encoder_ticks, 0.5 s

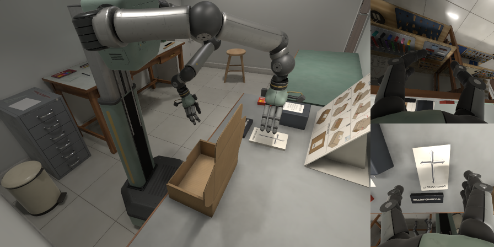R joints 94 -3 -128 47 -62 28 -112, 664 -51 888, 0 1 -100, -19 -98 -1, 126, tips 0 -73 145, 23 71 147, 0 71 147, -23 71 147. L joints 56 29 -120 125 -72 -75 98, 281 139 735, 41 0 -91, 0 100 0, 99, tips 0 49 145, 23 -19 146, 0 -69 146, -23 -47 147. Torso joints 768. Base. Camera 568 -808 1388, -29 76 -58, 95 30 -9
3123,2011,589,2588,1344,2372,772,126,0,-73,145,23,71,147,0,71,147,-23,71,147,2683,2379,683,3470,1229,1192,3167,99,0,49,145,23,-19,146,0,-69,146,-23,-47,147,768,0,0,2048

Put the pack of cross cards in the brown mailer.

3008,1962,559,2443,1376,2368,725,126,0,-73,145,23,70,147,0,71,147,-23,71,147,2689,2377,674,3469,1241,1193,3162,99,0,49,145,23,-19,146,0,-69,146,-23,-48,147,769,0,0,2048
